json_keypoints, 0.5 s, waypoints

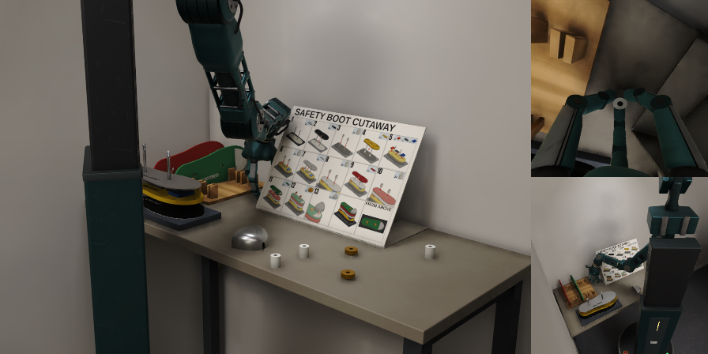R 284 458 86, 0 0 -100, 44 -90 0, 17, tips 0 -15 153, 14 8 153, -16 9 153. Base. Camera -120 -1419 662, 21 94 -27, 98 -22 0
{"arm": {"points": [283.4, 458.6, 206.4, 275.4, 475.1, 86.3, 291.7, 441.8, 86.4], "thumb": [0.0, -15.5, 152.9], "index": [14.0, 8.1, 152.9], "middle": [-16.3, 9.4, 152.7]}, "base": [0.0, 0.0, 0.000]}

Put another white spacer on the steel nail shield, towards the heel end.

{"arm": {"points": [282.5, 459.1, 226.6, 278.1, 468.4, 106.6, 287.2, 449.6, 106.7], "thumb": [0.0, -5.3, 147.7], "index": [0.4, 0.3, 144.8], "middle": [-2.3, 1.4, 144.7]}, "base": [-0.2, 0.0, 0.000]}
